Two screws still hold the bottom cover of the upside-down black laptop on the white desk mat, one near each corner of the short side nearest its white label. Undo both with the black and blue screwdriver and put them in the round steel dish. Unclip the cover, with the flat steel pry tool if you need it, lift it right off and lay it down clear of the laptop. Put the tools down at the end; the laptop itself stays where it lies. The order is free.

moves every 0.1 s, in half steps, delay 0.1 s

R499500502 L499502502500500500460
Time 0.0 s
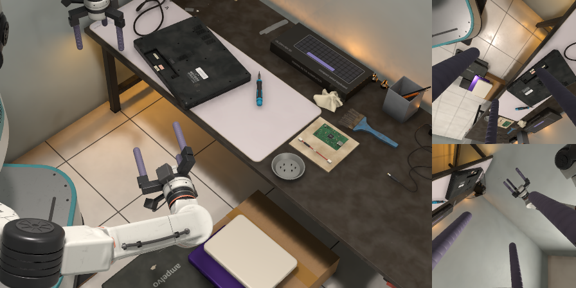C551 R475821506473507596404503473116e425763397 L427835607500600500502500600116e381708549

R499500502 L529510502500512500460
L577520506500532500460
R499502502 L606530509500544500460e576514551
L614532507499546497476e580522549
L614528507499546497500
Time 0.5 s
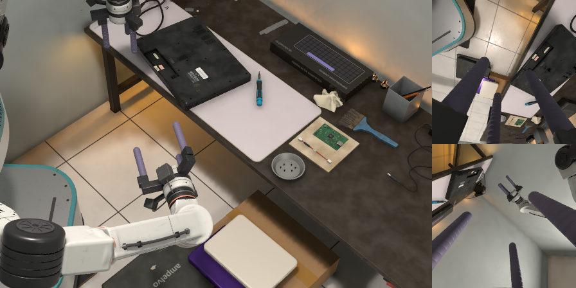C551 R475821505473507596404502473116e425763397 L448841608500600500530500595073e395710559

L614528507499546497500
L614530507500546496500
L614530507502546497500e574544536
L615528505502546497500e575550531
L615528505499546497500e573554535
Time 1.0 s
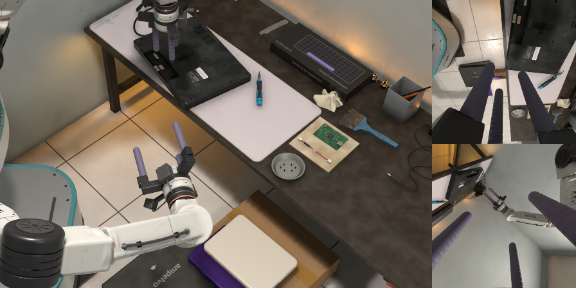C551 R475821505473507596404502473116e425763397 L479848610500600501568499574051e415721571

L614528507499546497500
L614530507502546497500
L613528506502546497500
L609528508500544496500
L602526508500540496500e558580528
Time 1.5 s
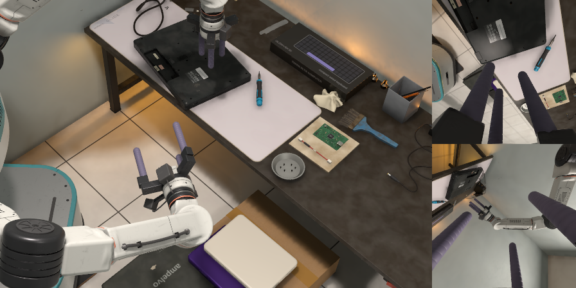C551 R475821505473507596404502473116e425763397 L508855611501600501591499542051e429734580

L593524507501538498500e553584522
L586520503501536498500e549586520
L575518505500530496500
L562516504500524496500
L553514503501522498500
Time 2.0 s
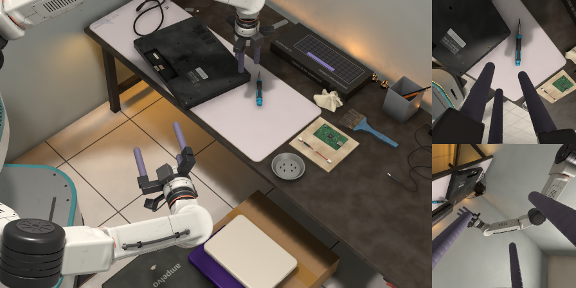C551 R475821505473507596404502473116e425763397 L533861612502600500600498509051e443759588

L551514502501522498500
L544512502501518498500
L521506504
L503502502499502497500
R496500502 L497500501
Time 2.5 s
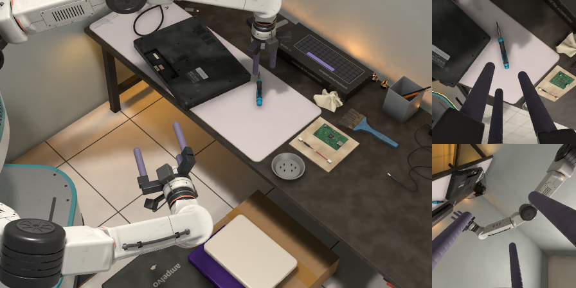C551 R475821505473507596404502473116e425763397 L542863612502600501600498497051e448772590

hold
hold
hold
L496502500
L494502501
hold
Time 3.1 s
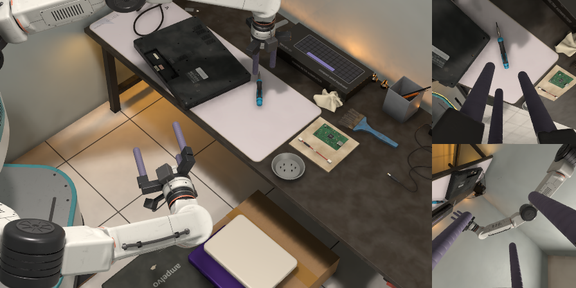C551 R475821505473507596404502473116e425763397 L541863612503600500600497497051e447771590

hold
L497502501
R499502502
R499508502e505512503 L497510501e504522498
R499524502e503528502 L497524501e504538498
R499540502e503544502 L497540501e504552498
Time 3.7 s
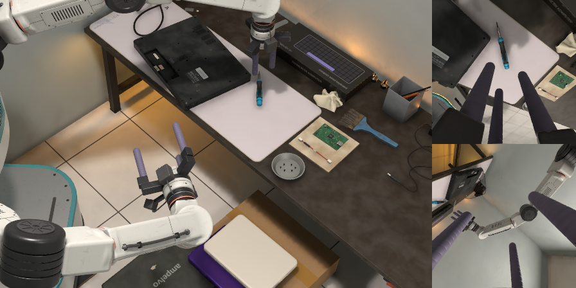C551 R475823505473507596404503473116e425765397 L541866613503600501600497497051e447773590

R499548502e504550500 L497548501e503558499
R499546502e504550500 L497548501e504558500
R497540501e503546502 L497542501e503554499
R497528501e502534501 L497528501e503542499
hold
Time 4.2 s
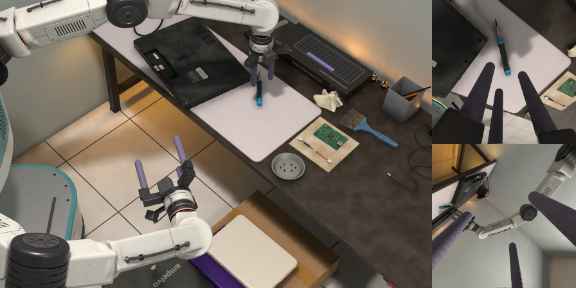C551 R475834505473507596404502473116e425775397 L541877613503600500600497497051e447783590

hold
hold
hold
R499502502
L498512499
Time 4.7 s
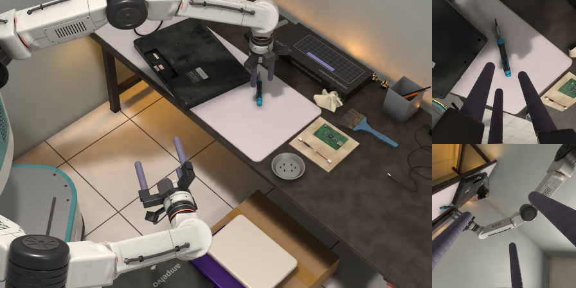C551 R475834505473507596404502473116e425776397 L541877613503600500600497497051e447785590

L500546500
L502572501
L502570504500500500500
L502552501
L499542502
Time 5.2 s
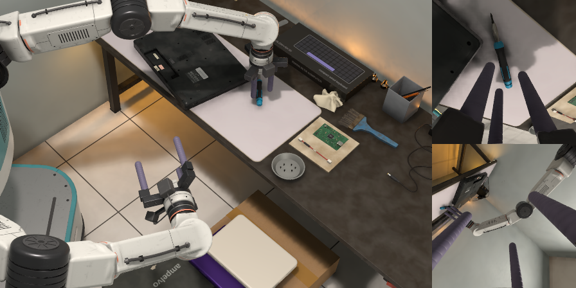C551 R475835505473507596404502473116e425776397 L542890613503600500600497497051e449794590

L499534502
L497520501
hold
L497502501500500500460
L497502501500500500460
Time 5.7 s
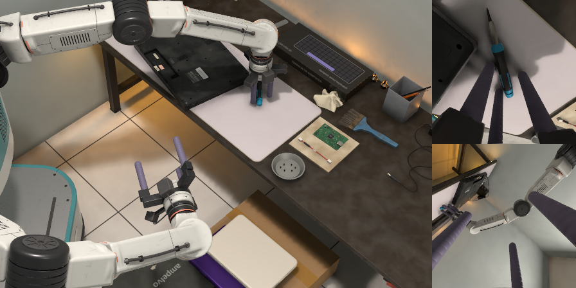C551 R475834505473507596404502473116e425776397 L542896613503600501600497497051e450799590

L497502501500500500460
L497502501501500498460
L497502501500500500490
L497502501500500500490
L497502501500500500490
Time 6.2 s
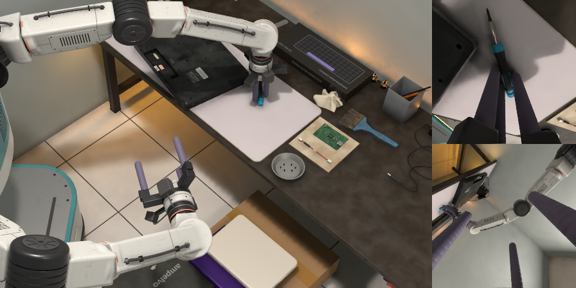C551 R475835505473507596404502473116e425776397 L542896613503600501600497497027e450799590

hold
hold
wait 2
R521516542498514511460 L491470499
R541534584498528522460 L486436496
R548540600499534528460 L484420488
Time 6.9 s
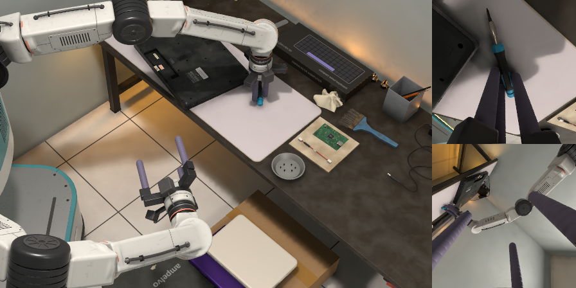C551 R479837511479506598402497479105e428778401 L541891612503600501600497497027e449791590

R551540599499536528460 L480430475500496500500
R550540596501534529463 L481444466499476502500
R550540596502534530500 L482454458498456503500
R551540595503536528500e539556546 L481464448498444503500
R551538595506536528500e538568548 L481466440499440502500
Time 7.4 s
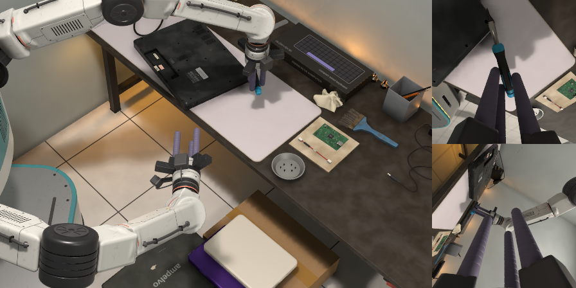C551 R493847538508503600405470509039e439789412 L537875603502600501598498520027e445774582

R549538593509536527500e535580549 L480468435499438502500e493470441
R549540593509536527500 L478470434499440502500e491474440
R547538590510534525500 L480470435499442502500e490480446
R543536582511530524500 L482470439499446502500e490484453
R528526556508522517500 L482470436498444503500e490486453
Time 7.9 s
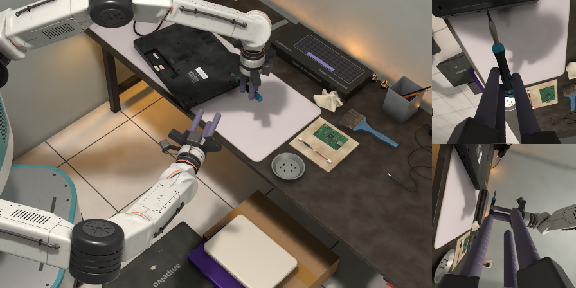C551 R505856560535501594420448530039e446807424 L532867588501600501575498566027e442766569

R511510524 L480470435498442503500e488488452
L485478453499458502500
hold
L497502501
hold
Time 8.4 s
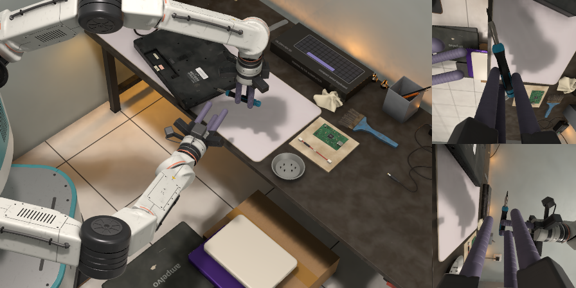C551 R509859567544500590427441535039e447813430 L529861574499600501544500590027e438762559

hold
R499502502
R504502512
R519502541
R531500563
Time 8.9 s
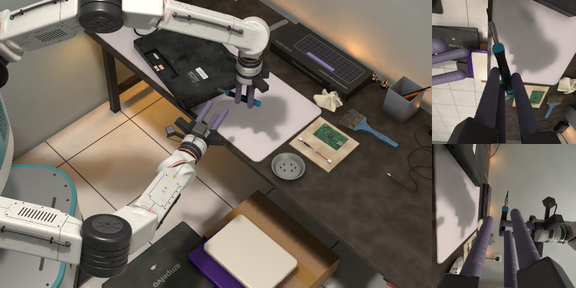C551 R510860569544500590427441535039e448814431 L529861574499600500544500590027e438761559

R532502565500502500500 L499500502
R525502557
R521500549
R517500540
R509502523500500500500
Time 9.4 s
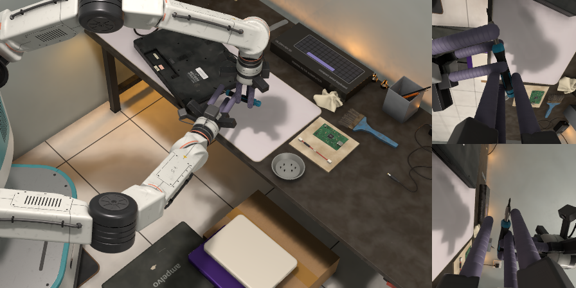C551 R518859584544500590427441536039e450817447 L529861574499600500544500590027e438761559

hold
hold
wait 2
R497500501500500500461
hold
hold
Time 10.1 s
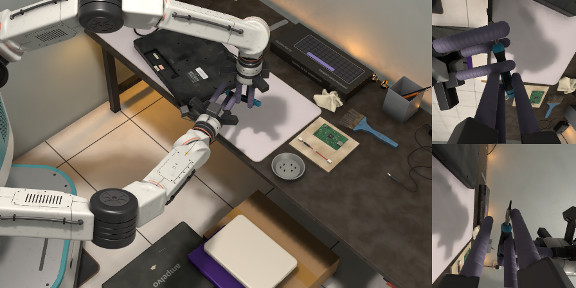C551 R519860586544500590427441535039e450818450 L529861574499600500544500590027e438761559

hold
hold
L498502499500500500500
R496500502
hold
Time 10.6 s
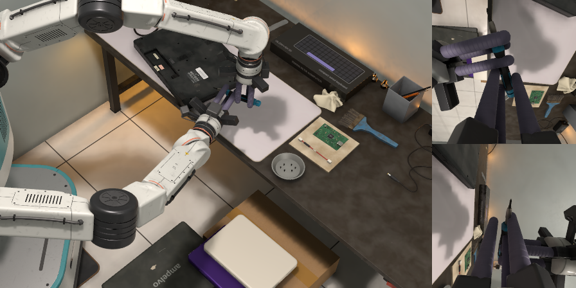C551 R519860586544500590428440535021e450818450 L529861574500600501544500590027e438761559

hold
L499502502499500502521
hold
hold
L498502499
hold
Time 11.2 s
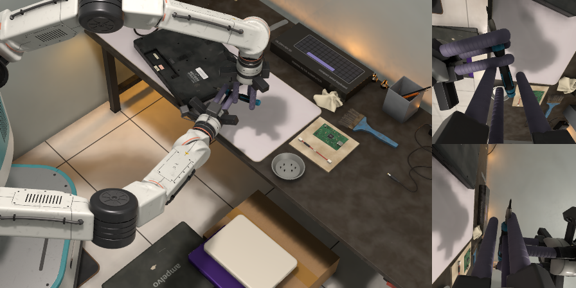C551 R519860586544500590427441535021e450818450 L529861574499600501544500590048e438762559

hold
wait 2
L499462502
R497502501496500495500 L499422502
R498500499484500469500 L497404501
R500500500472500439500e502480515 L494412501500500500487
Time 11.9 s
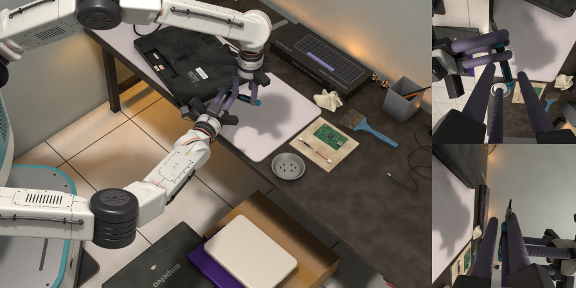C551 R519860586544500590425445537021e450817451 L529849574499600501544500590048e435756560

R502500501465500428500 L490418508500506500500
R502498501464502427500 L481428511500516500500
R500500500464502427500 L469450518498534499500e478470508
R500500500463500424500 L462472523498550499500
R499498502463500424500e500472526 L455486526500558500500
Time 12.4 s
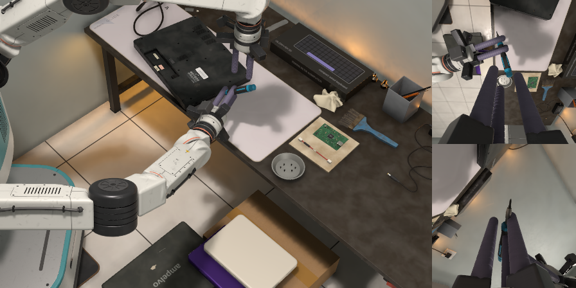C551 R520859586544500590412517543021e450809455 L524831577500600500560500580035e427746562

R499498502464500427500 L455490526500556500500
R500498500464502427500 L470494517500534500500
R500500500466502431500 L488498507
R499502502480500457500
R499500502
